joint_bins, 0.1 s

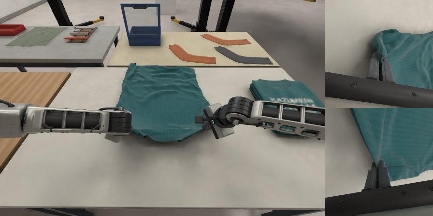R joints 62 51 -91 108 -131 57 -44, 457 -175 863, 36 16 -92, 85 34 40, 2. L joints 67 35 -104 107 29 -87 159, 459 181 864, 50 32 -80, 85 -35 39, 3. Torso joints 482. Base. Head 0 48. Camera 119 0 1353, 67 0 -74, 0 -100 0

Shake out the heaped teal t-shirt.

124 131 126 135 122 129 133 3 119 132 132 135 124 127 126 0 128 128 128 128 128 128
